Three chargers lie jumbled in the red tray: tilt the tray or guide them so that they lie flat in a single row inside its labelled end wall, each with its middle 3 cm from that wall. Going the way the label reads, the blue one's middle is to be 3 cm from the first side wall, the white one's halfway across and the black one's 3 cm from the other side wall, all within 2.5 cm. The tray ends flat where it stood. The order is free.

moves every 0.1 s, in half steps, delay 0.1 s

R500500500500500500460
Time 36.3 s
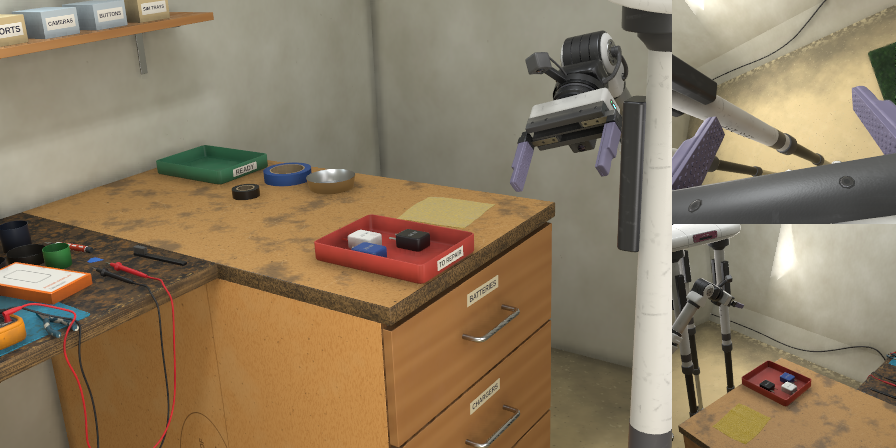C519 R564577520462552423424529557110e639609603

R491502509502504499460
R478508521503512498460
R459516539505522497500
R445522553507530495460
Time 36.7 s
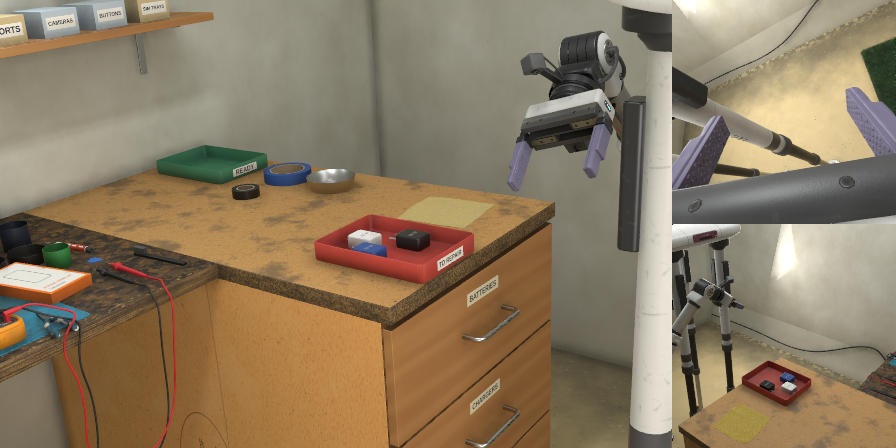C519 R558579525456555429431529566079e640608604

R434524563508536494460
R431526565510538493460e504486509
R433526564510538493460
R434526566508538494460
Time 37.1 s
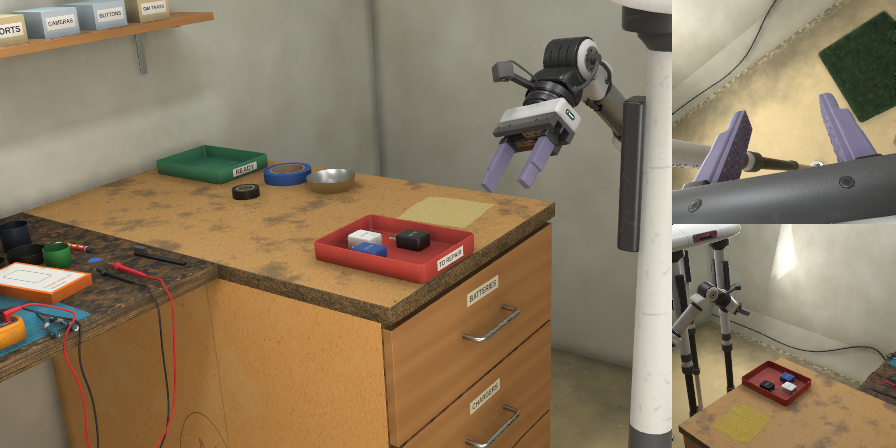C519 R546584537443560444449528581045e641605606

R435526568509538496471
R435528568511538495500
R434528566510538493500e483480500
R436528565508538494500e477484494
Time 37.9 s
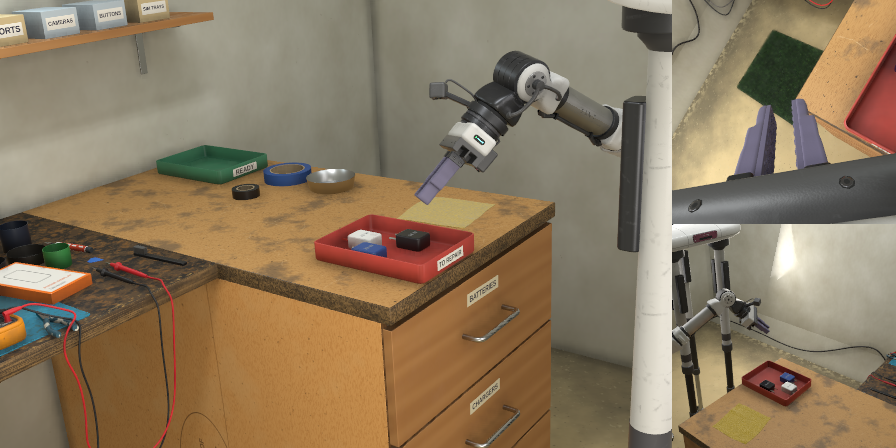C519 R520595565431571487500519598016e634596606

R439530567509538496500
R441532566508536494500
R442534563510536493500
R442534563510538493500e450484471
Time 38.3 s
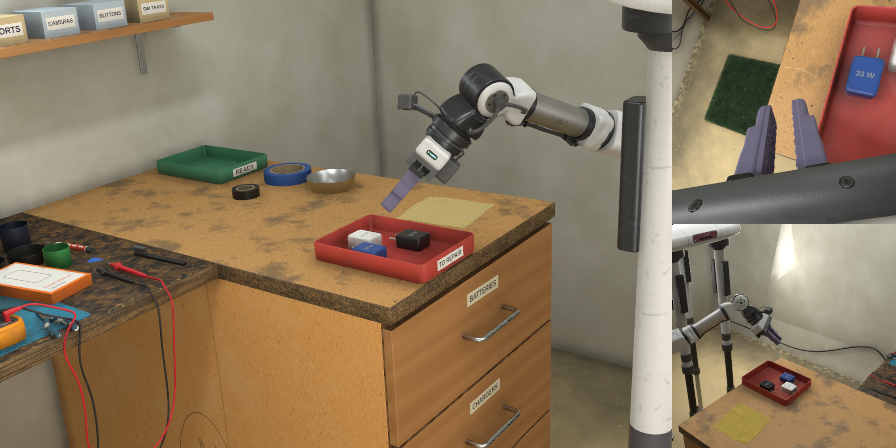C519 R506602580434574512529511595016e626591603

R442534563511538495500e450488467
R444536563511538495500
R448534558510536493500
R452532553508532494500
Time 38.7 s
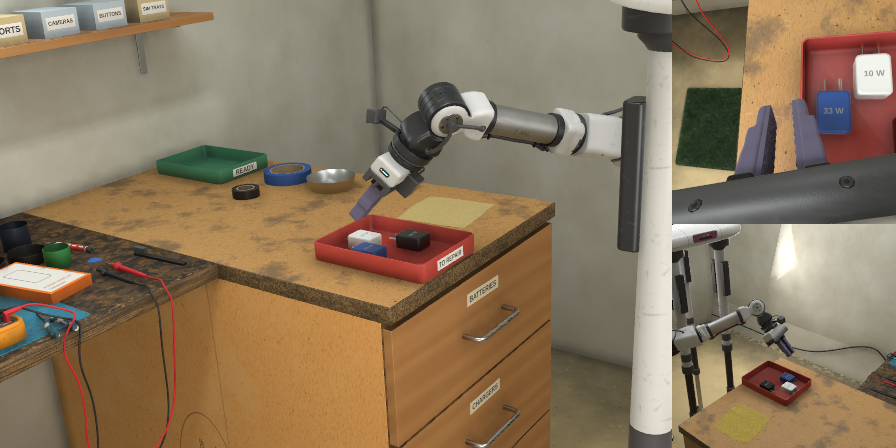C519 R496608592442575531551504586016e615588596

R459528543507526495500
R471522532505520497500
R483514517503512498500
hold
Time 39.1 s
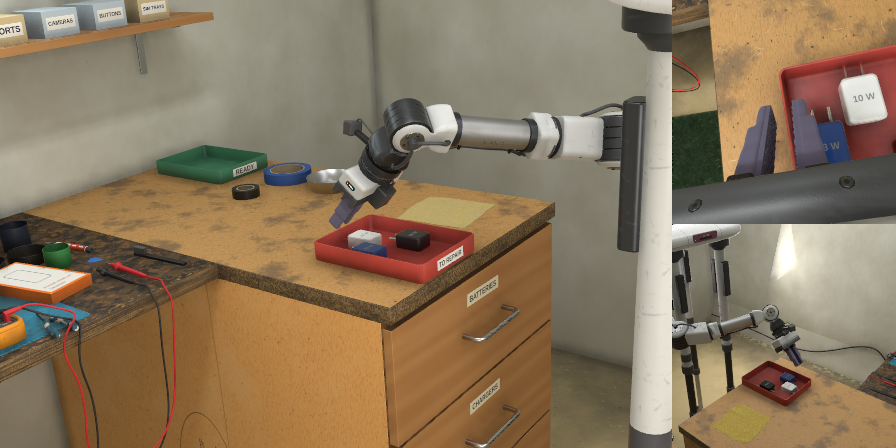C519 R490613600449576541563500577016e608585589

R498500501
hold
R500500500
R491512504
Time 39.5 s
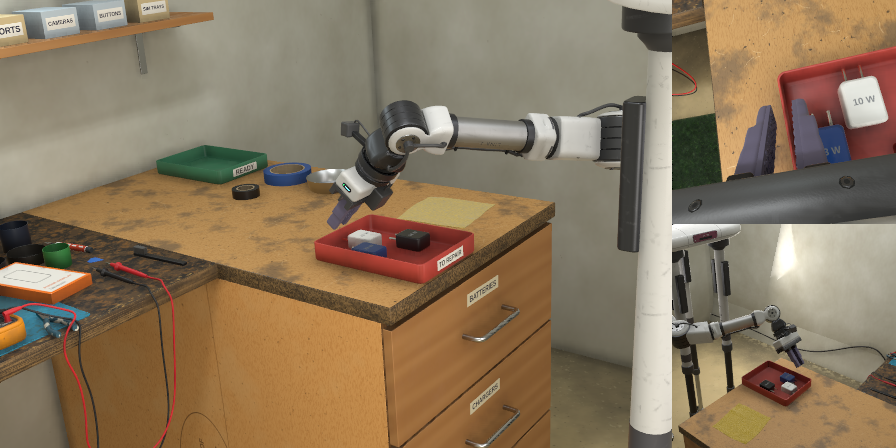C519 R490613600449576542563500577016e607585589

R477530516
R471548521
R475562520
R482558513
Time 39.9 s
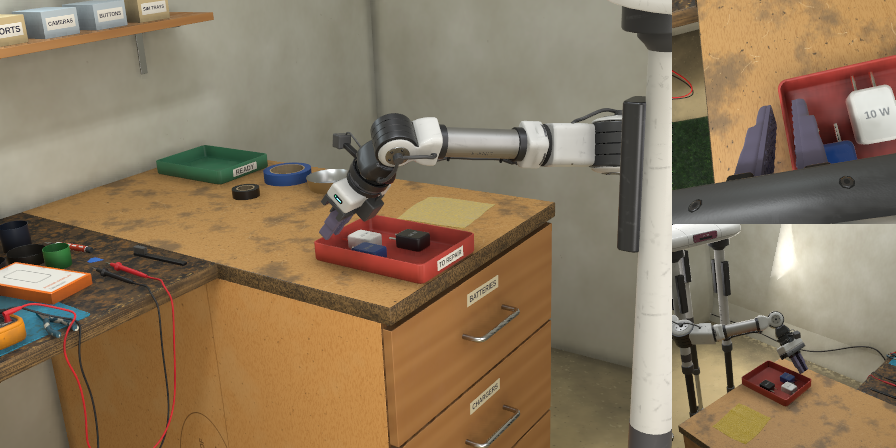C519 R484623604450576542564500577016e604587584

R492544506
R498522501
R500510500
R500502500500498500500
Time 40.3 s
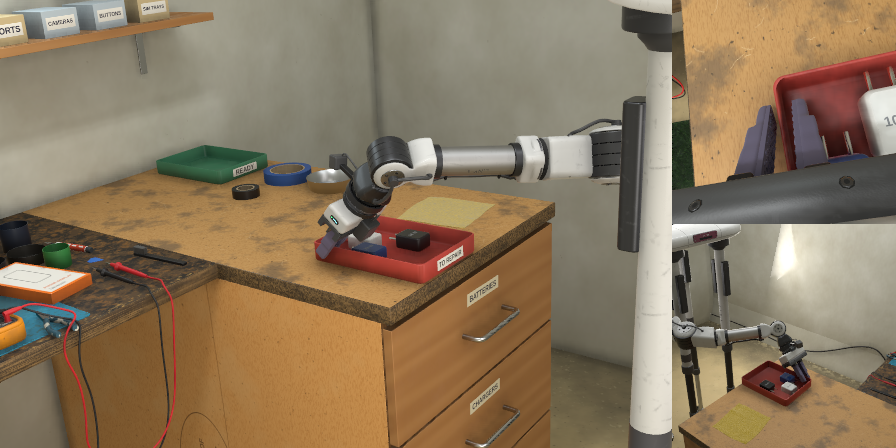C519 R484627604449576542563500577016e604590583

hold
hold
R500500500500500500484
hold
hold
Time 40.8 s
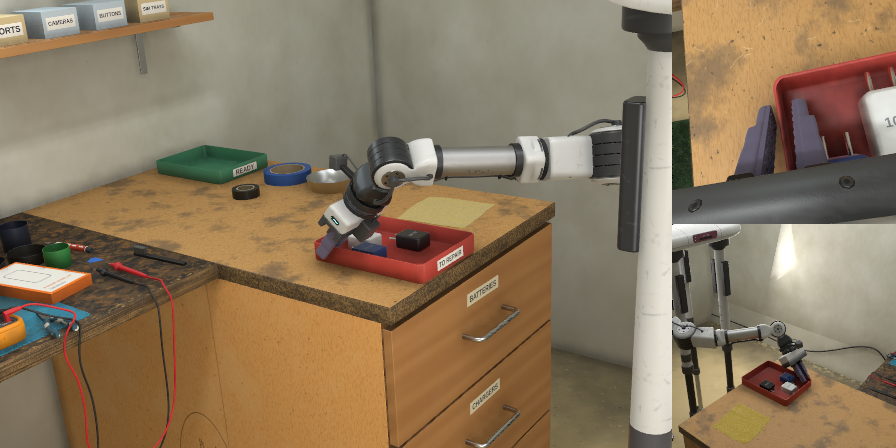C519 R484627604449576541563500578010e604590583

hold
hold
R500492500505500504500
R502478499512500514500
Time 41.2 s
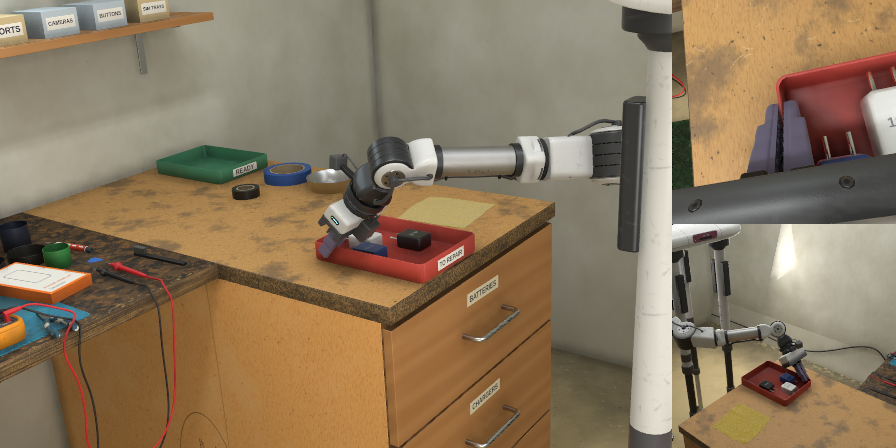C519 R484626604448574542563500578002e604590584

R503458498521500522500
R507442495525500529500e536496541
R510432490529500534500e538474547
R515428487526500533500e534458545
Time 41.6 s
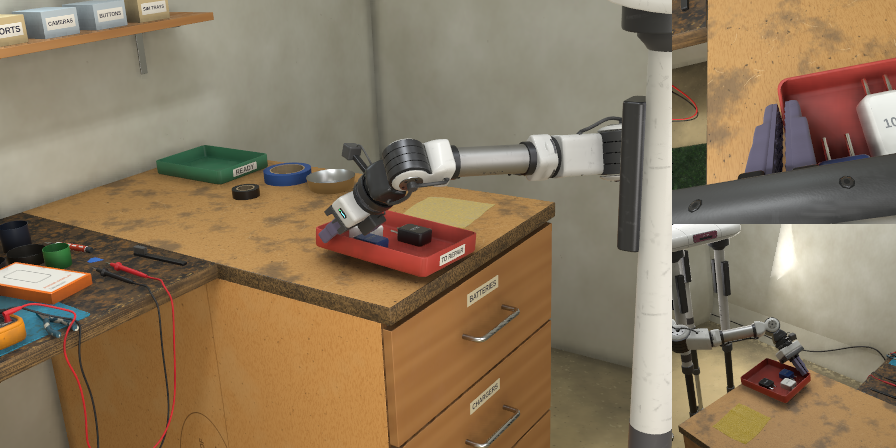C519 R486615603435554554563499577001e611589591

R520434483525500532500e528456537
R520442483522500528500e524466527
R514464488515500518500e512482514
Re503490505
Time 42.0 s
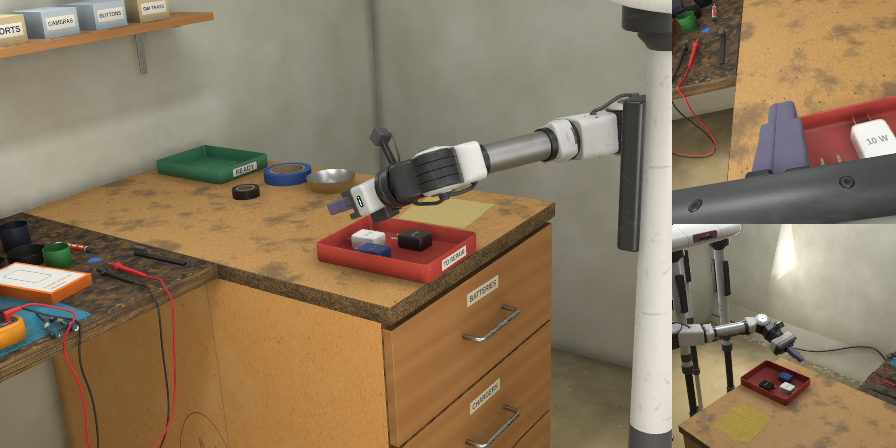C519 R489605600428536560563499577000e616582597

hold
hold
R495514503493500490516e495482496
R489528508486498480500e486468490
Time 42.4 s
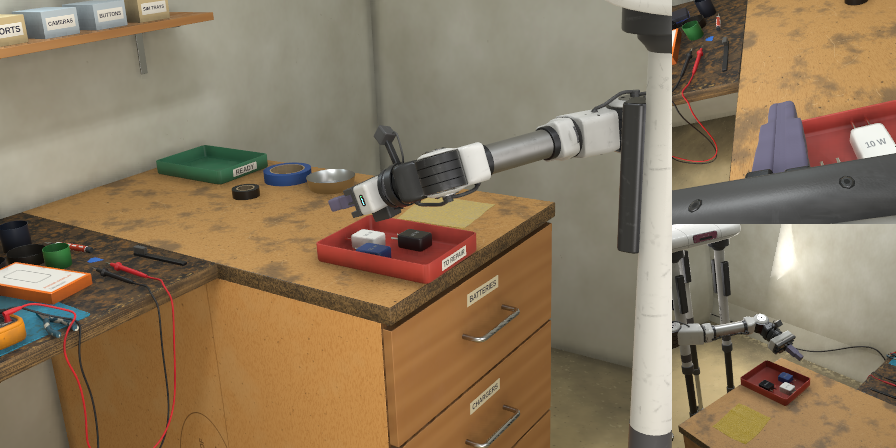C519 R489607600430540559564499577000e615580597

R485536510479498473500e482472485
R490542510477498470500e477486482
R490544507475496468500
R493544505475496468500
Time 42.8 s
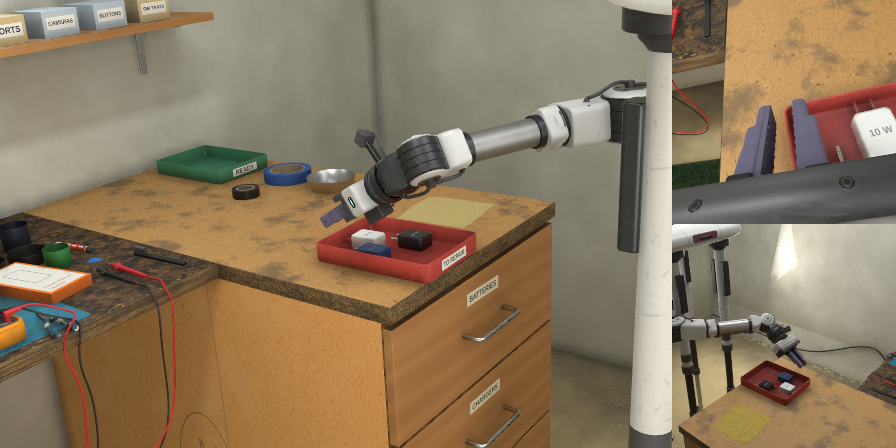C519 R486614602437560550562499578016e611576593

R494544502478498472500
R498548501480498475500
R498544501487498485500
R498540501
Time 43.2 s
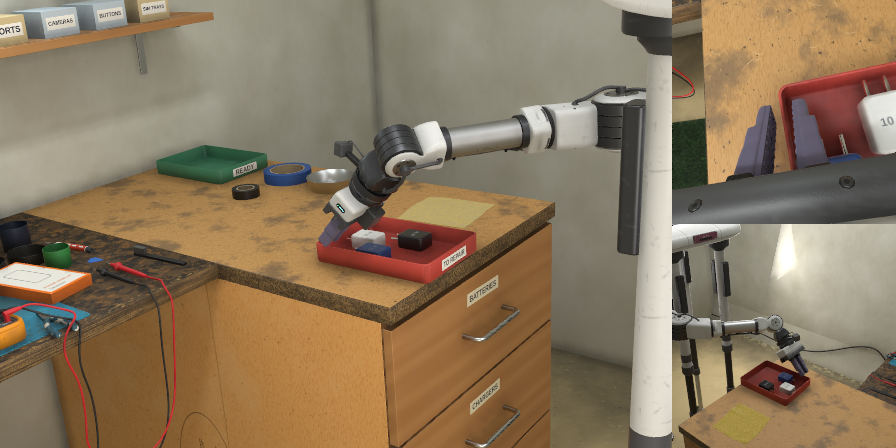C519 R485624603448576539560500580016e606578588

R498530501
R500520500
hold
R500502500
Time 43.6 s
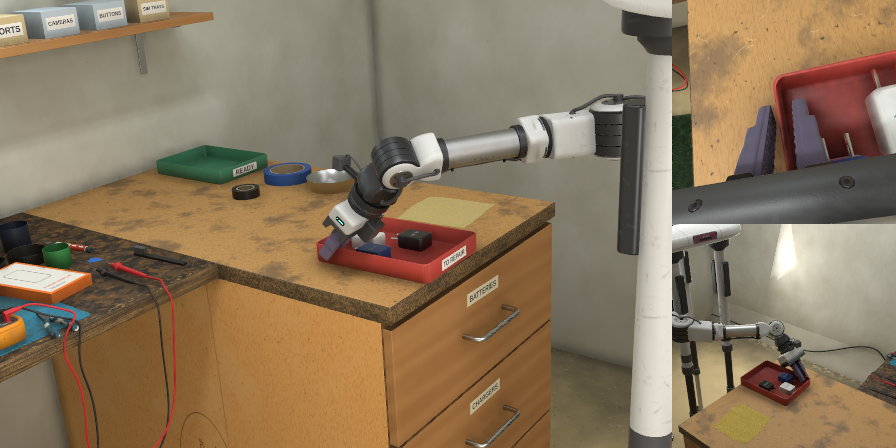C519 R485628603448575540560500580016e606580588

hold
hold
R500500500500500500484
hold
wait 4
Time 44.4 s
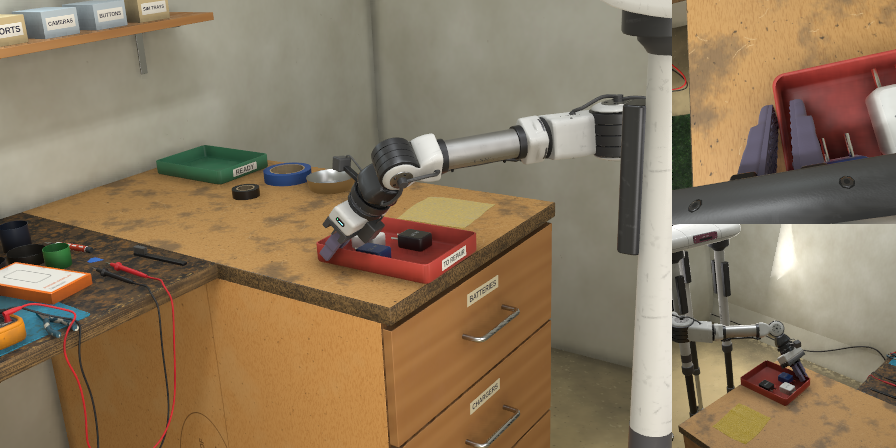C519 R485628603448576540560500580003e606580588

R500498500501500502500
R502486499507500507500
R502470499514500517500
R505450497523500526500
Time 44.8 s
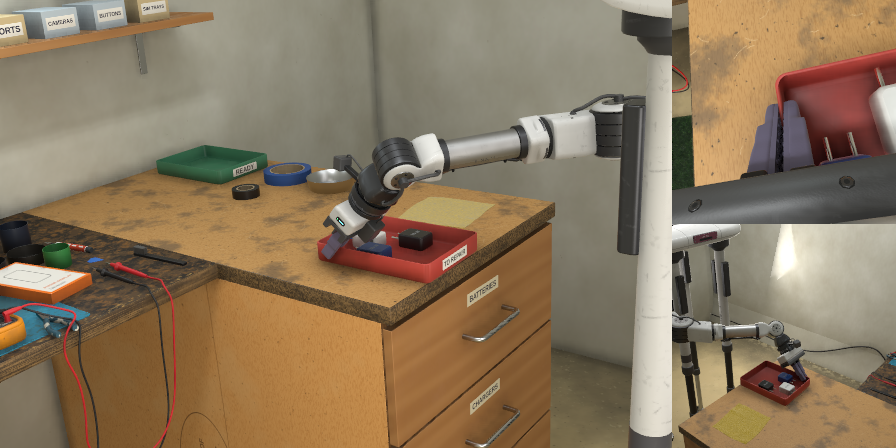C519 R485626602446573541561500579002e607580590

R510438493527500532500
R515432490527500535500
R518432487527500535500
R520438483525500532500
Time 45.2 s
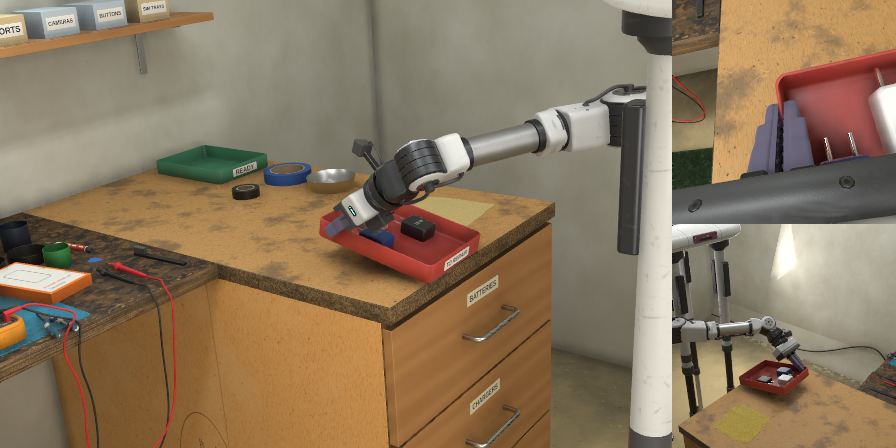C519 R488614601432552552561500579003e614577597

R521446481522500528500e519478521
R518458485518500522500e512468514
R513470491512500514500e507474507
R507486495506500505500e505488504
